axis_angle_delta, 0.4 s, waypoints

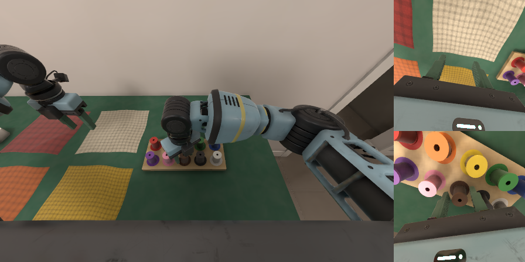R 421 48 47, 0 1 -100, 60 -80 0, 45. L 495 400 131, 0 1 -100, -3 -100 -1, 59. Base. Head 0 52. Camera 198 0 479, 62 0 -79, 0 -100 0

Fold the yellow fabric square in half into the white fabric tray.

right position: -0.1 -0.7 4.6; rotation: -0.09 0.01 1.00 1.0
left position: 0.0 0.0 0.0
base: 0.0 0.0 0.0
